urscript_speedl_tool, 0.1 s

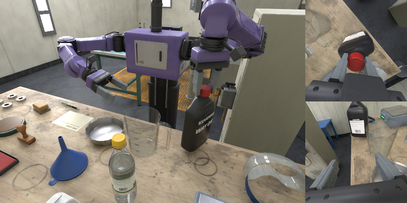R -138 328 625, 86 38 -35, -38 0 -93, 86. L 157 237 470, 0 100 1, 98 0 22, 38. Camera 479, 0 51 86, 100 0 0

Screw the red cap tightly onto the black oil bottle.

speedl(in_tool([0.000, 0.000, 0.000, 0.00, 0.00, 0.00]), a=5) # right
rq_move(21) # right
speedl(in_tool([-0.031, 0.006, 0.056, 0.00, -0.04, -0.07]), a=5) # left
rq_move(178) # left
